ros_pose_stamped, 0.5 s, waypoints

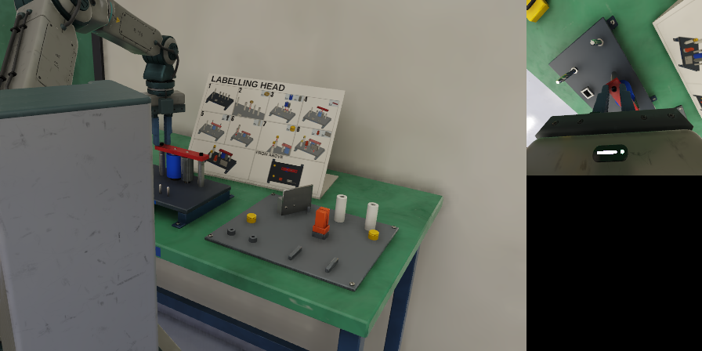R 505 -429 129, 0 0 -100, -12 -99 0, 19. Base. Camera -563 118 497, 72 -60 -36, -62 -78 5
pose: {position: {x: 0.5051, y: -0.4290, z: 0.1288}, orientation: {x: -0.998, y: 0.060, z: 0.002, w: 0.001}}
gripper: {position: 0.0186}
base: {forward: 0.0000, left: 0.0000, turn_left: 0.000}

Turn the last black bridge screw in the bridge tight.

pose: {position: {x: 0.5052, y: -0.4293, z: 0.1292}, orientation: {x: -0.870, y: -0.493, z: 0.001, w: 0.002}}
base: {forward: 0.0001, left: -0.0001, turn_left: 0.000}
